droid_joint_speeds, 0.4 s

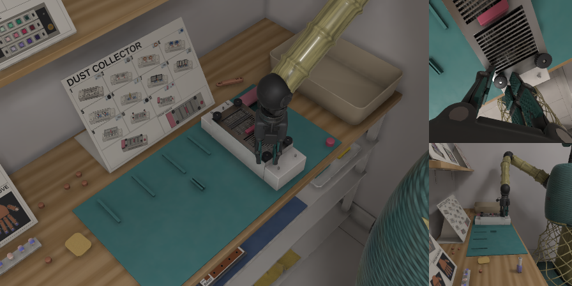R joints 125 31 42 128 -80 -51 -49, 557 -101 105, 0 0 -100, -77 -64 0, 32. Torso joints 643. Base. Camera 82 604 1124, 45 -47 -76, -73 -69 0

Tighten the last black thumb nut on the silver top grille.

[-0.09, 0.08, 0.12, 0.00, -0.07, -0.12, -1.84, 0.72, 0.001, 0.000, 0.000, 0.000]
